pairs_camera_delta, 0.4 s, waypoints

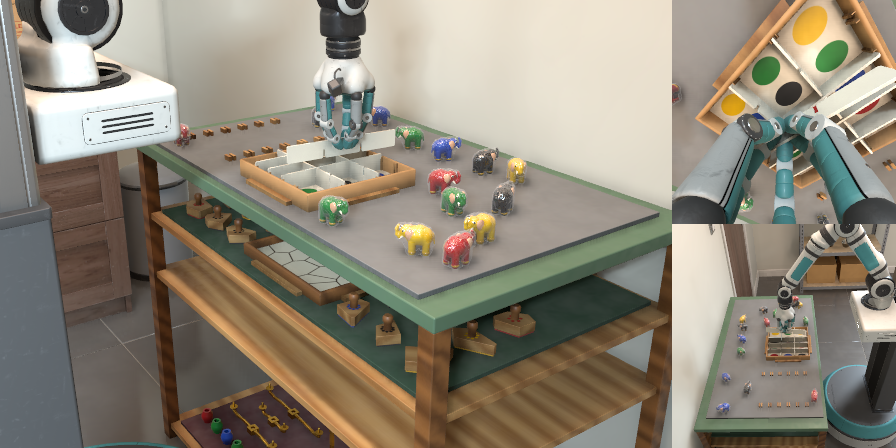R 15 -150 1484, 2 92 40, -46 -35 82, 10, tips 0 -9 147, 11 -3 147, 7 12 147, -8 12 146, -10 -3 149. Base. Camera 522, 0 -92 -38

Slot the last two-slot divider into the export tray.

position x=+10 y=+21 z=-26 rotation rx=-0.3 ry=-7.0 rz=-3.6 grip=-10 thumb thumb_x=+0 thumb_y=+3 thumb_z=-2 index index_x=-4 index_y=+3 index_z=-3 middle middle_x=-3 middle_y=-5 middle_z=-2 ring ring_x=+2 ring_y=-5 ring_z=-2 little little_x=+6 little_y=+5 little_z=-4 | base forward=+0 left=+0 turn_left=+0.0
